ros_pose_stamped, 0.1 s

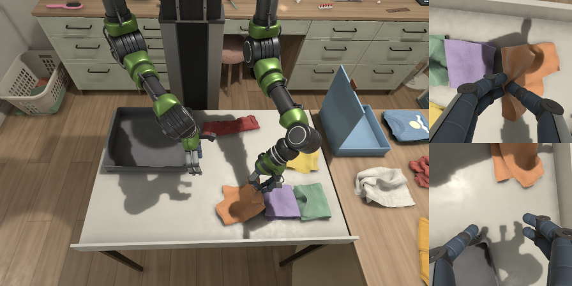R 410 17 111, 32 19 -93, 95 -14 30, 67, tips 0 -43 146, 12 42 147, -12 41 147. L 508 236 115, 20 0 -98, -1 -100 0, 0, tips 0 16 143, 12 1 146, -12 2 146. Base. Camera 828 35 868, -55 5 -83, 4 100 3
right_pose: {position: {x: 0.4098, y: 0.0172, z: 0.1107}, orientation: {x: 0.731, y: 0.656, z: 0.185, w: 0.037}}
right_gripper: {position: 0.0673}
right_thumb: {thumb_x: 0.0000, thumb_y: -0.0429, thumb_z: 0.1457}
right_index: {index_x: 0.0115, index_y: 0.0416, index_z: 0.1468}
right_middle: {middle_x: -0.0115, middle_y: 0.0414, middle_z: 0.1467}
left_pose: {position: {x: 0.5082, y: 0.2358, z: 0.1149}, orientation: {x: -0.995, y: 0.003, z: -0.100, w: 0.000}}
left_gripper: {position: 0.0000}
left_thumb: {thumb_x: 0.0000, thumb_y: 0.0159, thumb_z: 0.1434}
left_index: {index_x: 0.0115, index_y: 0.0012, index_z: 0.1462}
left_middle: {middle_x: -0.0115, middle_y: 0.0017, middle_z: 0.1456}
base: {forward: 0.0000, left: 0.0000, turn_left: 0.000}

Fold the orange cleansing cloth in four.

right_pose: {position: {x: 0.4371, y: 0.0443, z: 0.0980}, orientation: {x: 0.742, y: 0.644, z: 0.188, w: 0.000}}
right_gripper: {position: 0.0677}
right_thumb: {thumb_x: 0.0000, thumb_y: -0.0432, thumb_z: 0.1457}
right_index: {index_x: 0.0115, index_y: 0.0420, index_z: 0.1469}
right_middle: {middle_x: -0.0115, middle_y: 0.0416, middle_z: 0.1467}
left_pose: {position: {x: 0.5082, y: 0.2392, z: 0.1121}, orientation: {x: -0.995, y: 0.003, z: -0.096, w: -0.003}}
left_gripper: {position: 0.0005}
left_thumb: {thumb_x: 0.0000, thumb_y: 0.0061, thumb_z: 0.1400}
left_index: {index_x: 0.0115, index_y: 0.0117, index_z: 0.1408}
left_middle: {middle_x: -0.0115, middle_y: 0.0114, middle_z: 0.1404}
base: {forward: 0.0000, left: -0.0002, turn_left: 0.000}
